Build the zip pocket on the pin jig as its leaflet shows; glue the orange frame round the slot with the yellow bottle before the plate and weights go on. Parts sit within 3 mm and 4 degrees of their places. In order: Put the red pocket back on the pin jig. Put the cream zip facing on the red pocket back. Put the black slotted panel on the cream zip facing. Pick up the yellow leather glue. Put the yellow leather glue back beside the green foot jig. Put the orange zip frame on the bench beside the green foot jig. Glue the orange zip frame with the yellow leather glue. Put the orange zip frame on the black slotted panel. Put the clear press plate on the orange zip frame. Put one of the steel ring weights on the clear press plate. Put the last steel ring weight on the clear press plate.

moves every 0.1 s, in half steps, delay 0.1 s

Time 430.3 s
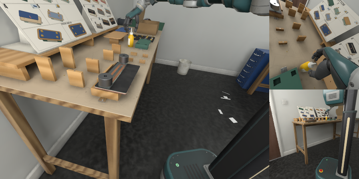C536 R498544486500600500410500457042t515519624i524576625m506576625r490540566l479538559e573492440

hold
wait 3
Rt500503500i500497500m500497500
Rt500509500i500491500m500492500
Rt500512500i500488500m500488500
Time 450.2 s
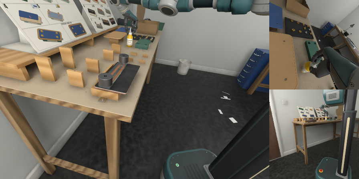C536 R495548486501600500583500556016t515531624i523561624m506564625r490543556l478542551e541500421

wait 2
Rt500506499i500498500m500496499
Rt500501500i500499500m500499500
Rt500499500i500501500m500501500
Rt500498500i500502500m500502500
Rt500498500i500503500m500502500
Rt500497500i500503500m500503500
Rt500492500i500509500m500508500r500498503l500499503
Rt500487500i500514500m500513500r501497504
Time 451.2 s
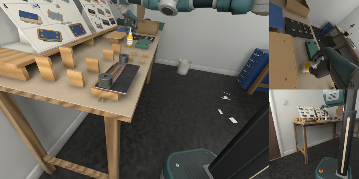C536 R495548486501600499583500556023t515528624i523564625m506566625r490543556l478542551e541500421

Rr500498506l501498506
Ri500508500l500499504
Rl500500503
Rr500500502l500500502
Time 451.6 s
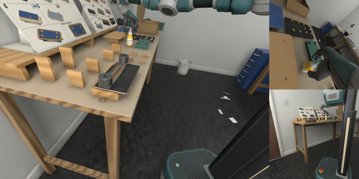C536 R495548486501600500583500556048t515516624i523578625m506579625r490540562l478540556e541500421

Rr500500502
Rr500500502
R503496497500498500500r500500502l501500501
R503490497500494502500r500500502
R504484499502484502500
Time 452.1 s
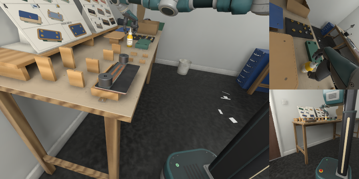C536 R495547486501600500582500557050t515515624i523579625m506579625r490540565l478540558e541500421

R506476499500474502500l500499501
R505470497500464500500
R503468497500460500500
R503468497500460500500
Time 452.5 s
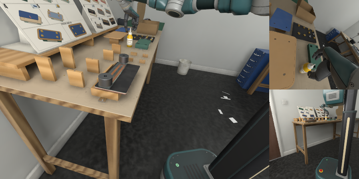C536 R496542486500600501569499572050t515515624i523579625m506579625r490540566l478539559e551502429

R503466497498462500500
R504466499498460500500
R502466500498460500500
R510468492500460500500
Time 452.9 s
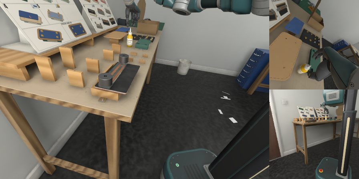C536 R496535486500600500546500589050t515515624i523579625m506579625r490540566l478539560e561499435

R523470476500462500500
R536468461500462502500
R541468454498462502500
R542470450498464500500
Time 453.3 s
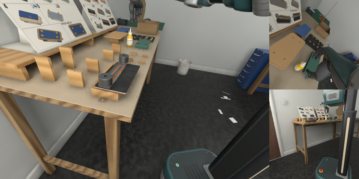C536 R500528480499600501519499598050t515515624i523579625m506579625r490540566l478539560e575491441

R542472450498464500500e577436507
R538476457498468500500e570454503
R530482469498476500500e549466499
R518490480498486500500
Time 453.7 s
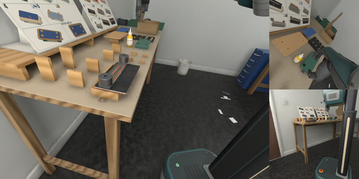C536 R508522471499600500495500600050t515515624i523579625m506579625r490540566l478539560e592478443

hold
hold
R500502498500500498500
R502500498
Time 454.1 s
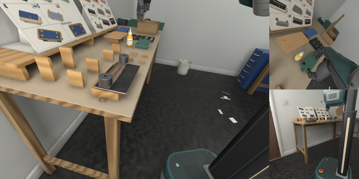C536 R509521469499600500491500600050t515515624i523579625m506579625r490540566l478539560e596475443

hold
hold
hold
hold
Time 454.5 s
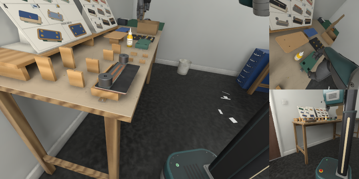C536 R510521469500600500491500600050t515515624i523579625m506579625r490540566l478539560e596475443

hold
hold
hold
hold
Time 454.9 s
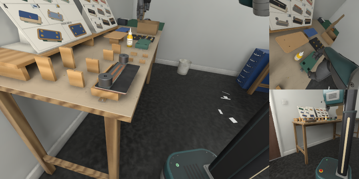C536 R510521469500600500491500600050t515515624i523579625m506579625r490540566l478539560e596475443

done
